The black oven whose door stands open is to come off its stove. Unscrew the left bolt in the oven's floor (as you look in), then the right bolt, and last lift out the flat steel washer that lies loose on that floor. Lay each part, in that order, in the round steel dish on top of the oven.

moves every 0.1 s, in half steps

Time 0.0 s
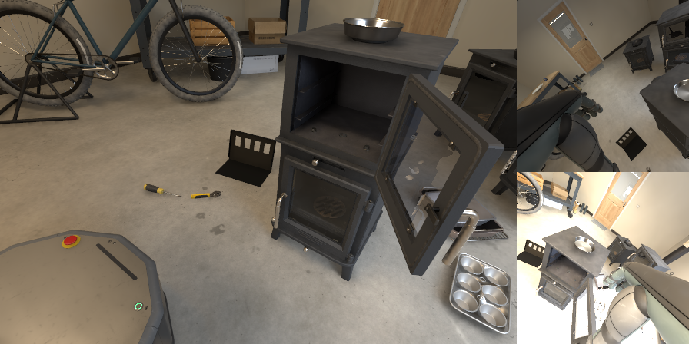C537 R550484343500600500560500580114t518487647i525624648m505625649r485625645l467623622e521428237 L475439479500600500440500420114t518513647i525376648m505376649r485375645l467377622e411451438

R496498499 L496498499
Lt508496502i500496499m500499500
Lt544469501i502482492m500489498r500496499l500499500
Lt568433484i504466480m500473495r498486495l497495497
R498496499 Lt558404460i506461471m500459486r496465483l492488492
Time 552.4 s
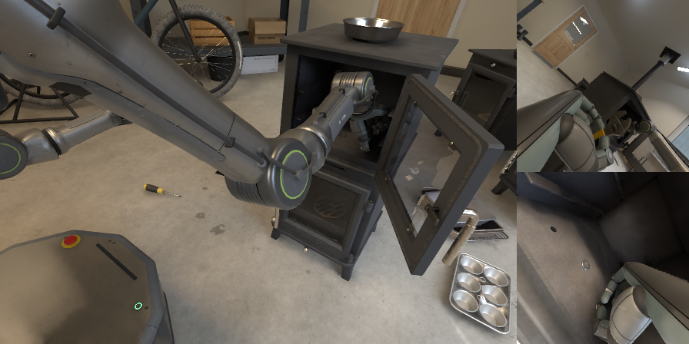C537 R583602422540591489541493591000t522541628i523566630m508553582r488549575l475548567e504562335 L463580439580500440441518421004t521461629i522432630m508447574r488448566l474450560e351590386

Rt498509497
hold
Rt498510496
Rt498510495i502491495
Rt497511495
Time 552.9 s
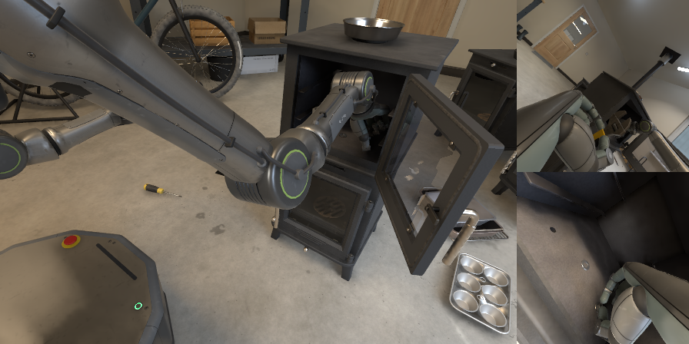C537 R583602423540591489541493591000t519542629i524566630m508553582r488549575l475548567e505562335 L463580439580500440441518421004t521461629i522432630m508447574r488448566l474450560e351590386

Ri502490496
Rt499512496 Lt503477488i506524481
Rt499512496
Rt495503499i501498499
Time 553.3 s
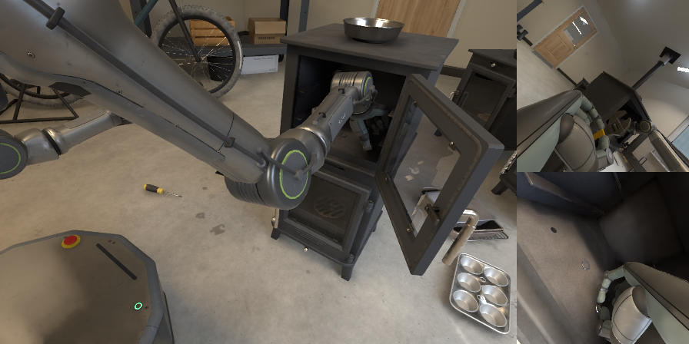C537 R583602423540591489541493591000t516543630i530564631m508553582r488549575l475548567e504562335 L463580439580500440441518421004t521461629i522432630m508447574r488448566l474450560e351590386

Rt493501499i502501499
Rt494499499i503502499
Rt498497499i501504499
Rt504494500i496505500
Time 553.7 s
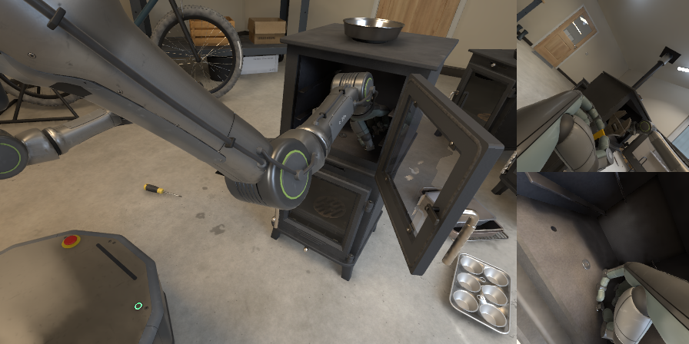C537 R583602422540591489541493591000t509543629i532566630m508553582r488549575l475548567e504562335 L463580439580500440441518421004t521461629i522432630m508447574r488448566l474450560e351590386

Rt510495500i491505500
Rt511496500i490503500
Rt508500499i494500499
Rt504506498i498494498
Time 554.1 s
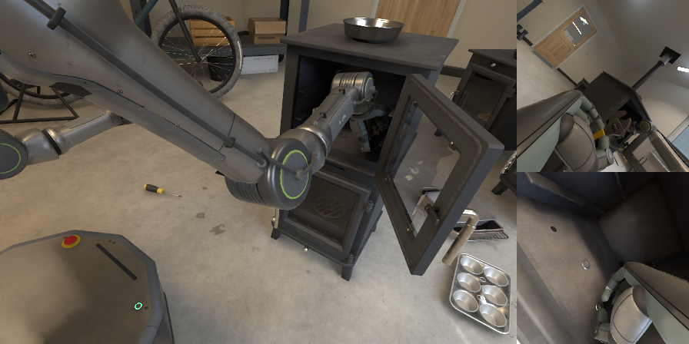C537 R583602422540591489541493591006t521537628i522571630m508553582r488549575l475548567e504562335 L463580439580500440441518421004t521461629i522432630m508447574r488448566l474450560e351590386

Rt502511497i501490497
Rt501511497i502489497
Rt499509497
Rt498509496
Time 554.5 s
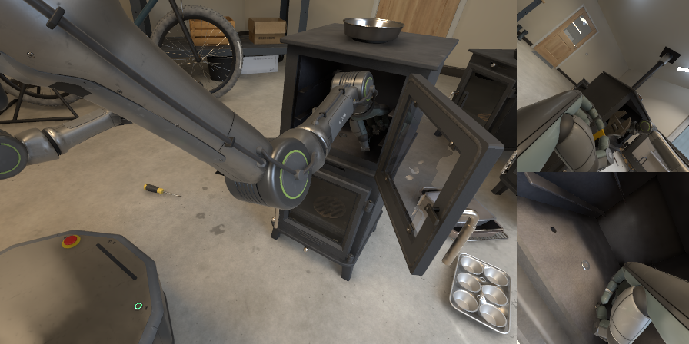C537 R583602423540591489541493591000t521541629i522566630m508553582r488549575l475548567e504562335 L463580439580500440441518421004t521461629i522432630m508447574r488448566l474450560e351590386

Rt497509496
Rt497510496i502491496
Ri503491496
Rt498511496i503491496
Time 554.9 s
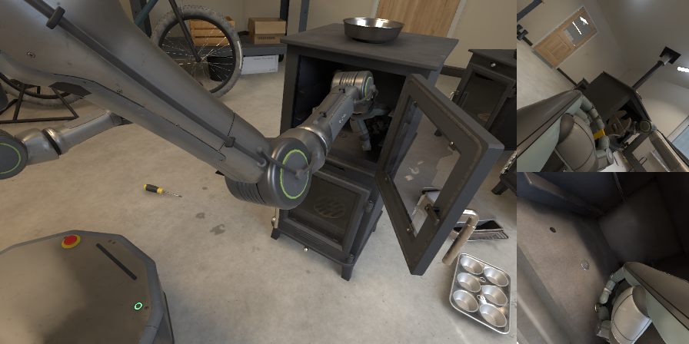C537 R583602423540591489541493591000t518542629i525566631m508553582r488549575l475548567e505562335 L463580439580500440441518421004t521461629i522432630m508447574r488448566l474450560e351590386

Rt498512496i502490496
hold
hold
Rt499507497i499494496
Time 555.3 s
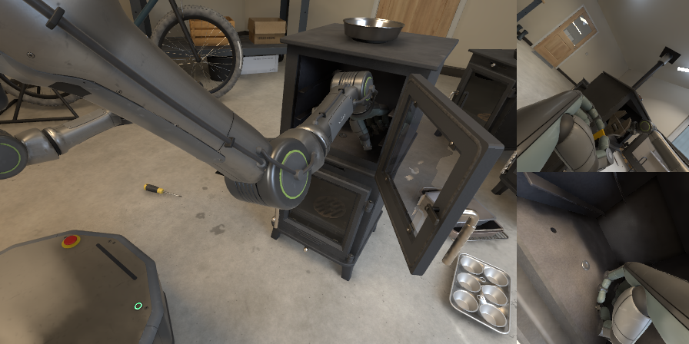C537 R583602423540591489541493591000t515543630i530564631m508553582r488549575l475548567e504562335 L463580439580500440441518421004t521461629i522432630m508447574r488448566l474450560e351590386

Rt496502498i502499498
Rt493500498i503502499
Rt496498499i502504500
Rt501495499i498506500
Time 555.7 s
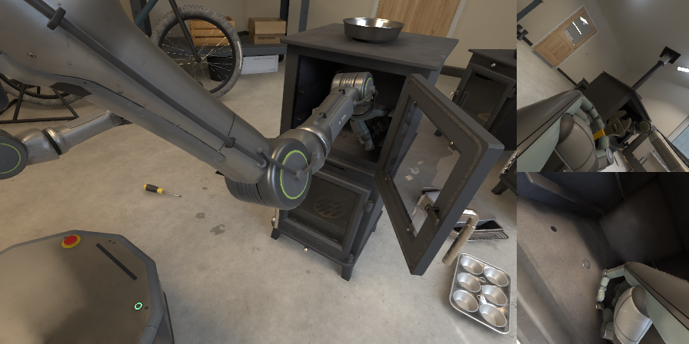C537 R583602422540591489541493591000t509542628i532566630m508553582r488549575l475548567e504562335 L463580440580500440441518421004t521461629i522432630m508447574r488448566l474450560e351590386

Rt508495500i493505500
Rt510496500i491504500
Rt499501500i501500500
Rt501501500i499502500m500499503r500499502l500500501
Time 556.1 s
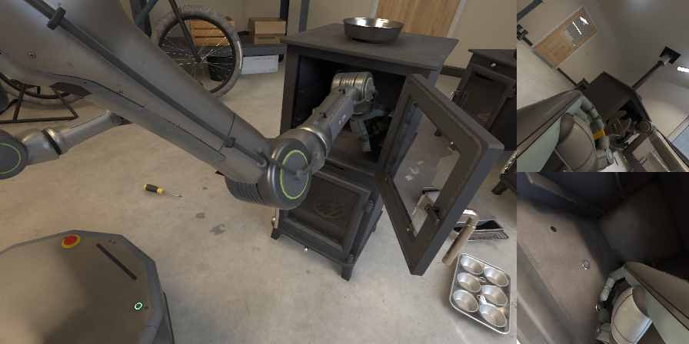C537 R583602422540591489541493591005t515539628i527570630m508553583r488549575l475548567e504562335 L463580439580500440441518421004t521461629i522432630m508447574r488448566l474450560e351590386

Rt503500500i496503500m500499506r500499504l500500502
Rt506499500
Rt503498500l500499502
Rt501497500i498503500
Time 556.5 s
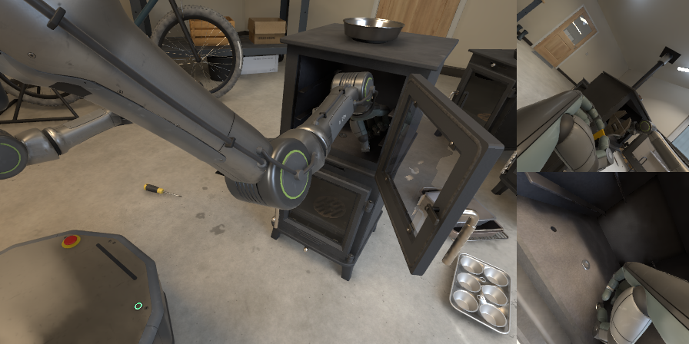C537 R583602422540591489541493591007t520538628i521574630m508552588r489548579l474547570e504562335 L463580439580500440441518421004t521461629i522432630m508447574r488448566l474450560e351590386

hold
Rl501499501
hold
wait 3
R498498499500512496500
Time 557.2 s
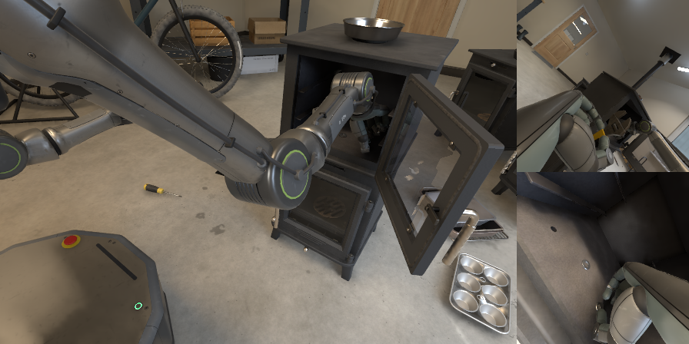C537 R583602422540591489541493591010t520536628i521576630m508552588r489548579l475546571e504562335 L463580439580500440441518421004t521461629i522432630m508447574r488448566l474450560e351590386

R497498501499526491500
R497498501501536487500
R497496501499540485500
R497498501500542483500
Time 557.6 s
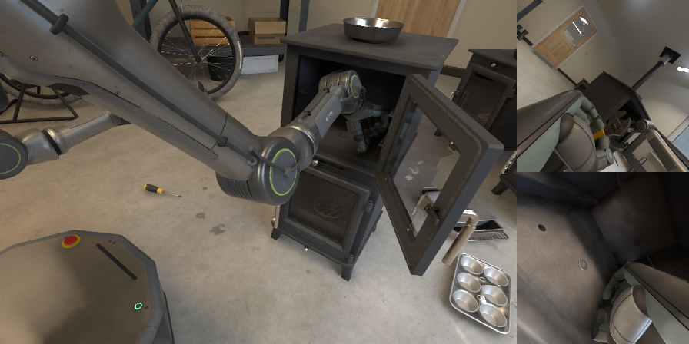C537 R583603422542589481556490582010t520536628i521576630m508552588r489548579l475546571e501563339 L463580440580500440441518421004t521461629i522432630m508447574r488448566l474450560e351590386

R497498501500542483500
R497498501500542483500
R497498501499540485500
R497496501498530489500
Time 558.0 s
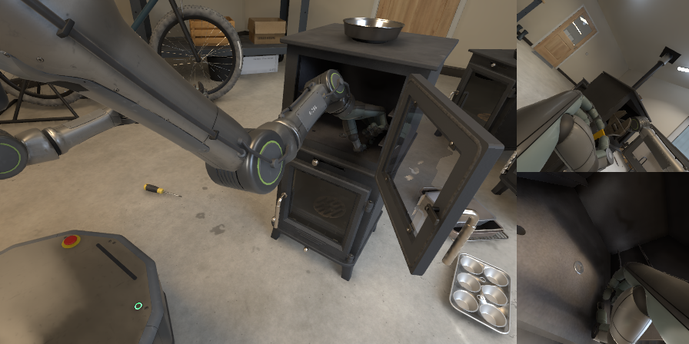C537 R583603422544585472572485567010t520536628i521576630m508552588r489548579l475546571e496564346 L463580440580500440441518421004t521461629i522432630m508447574r488448566l474450560e351590386

hold
hold
R499496497
hold
hold
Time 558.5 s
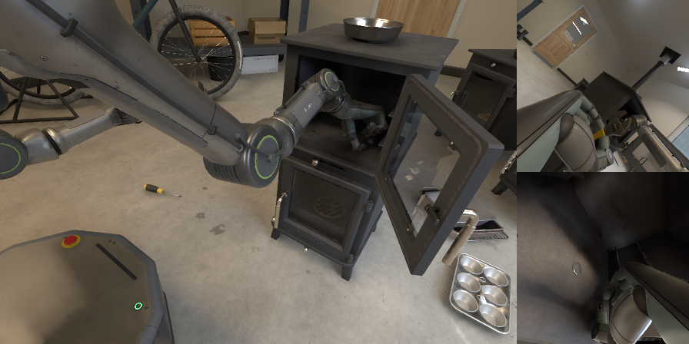C537 R583602422544584469575484564010t520536628i521576630m508552588r489548579l475546571e494563349 L463580440580500440441518421004t521461629i522432630m508447574r488448566l474450560e351590386

R498496499499490502500
R499496497498480506500
R500496496496472509500
R500498496496470511500
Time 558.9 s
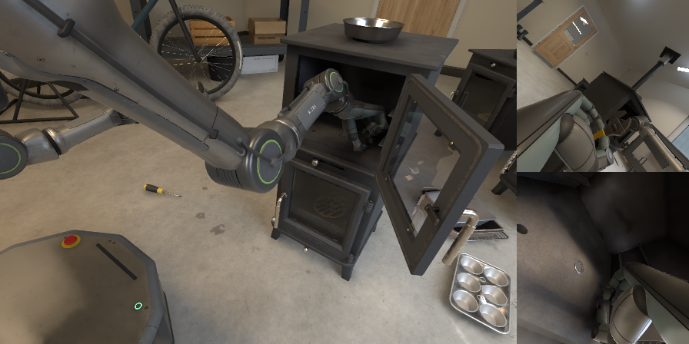C537 R583602422544585472569487571010t520536628i521576630m508552588r489548579l475546571e496563346 L463580440580500440441518421004t521461629i522432630m508447574r488448566l474450560e351590386

R500498496496468511500
R501496498496466511500
R501496496496464509500
R499496497500460506500
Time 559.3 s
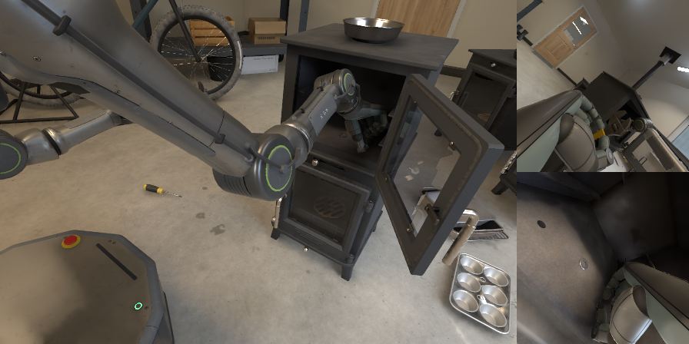C537 R583602422544587478555493583010t520536628i521576630m508552588r489548579l475546571e499563341 L463580440580500440441518421004t521461629i522432630m508447574r488448566l474450560e351590386

R499498497500458504500
R499500497501458503500
R501498498501470503500i500500499
hold
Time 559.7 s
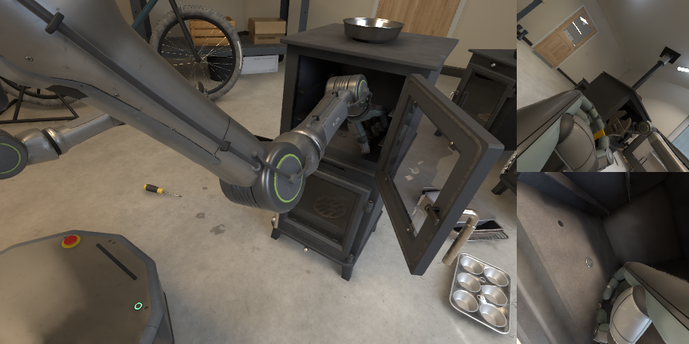C537 R583603422546588487537494593011t520536628i521576630m508552588r489548579l475546571e502564335 L463580439580500440441518421004t521461629i522432630m508447574r488448566l474450560e351590386

R498498499502494501500
hold
hold
R498496499
Rt500503499i500497500
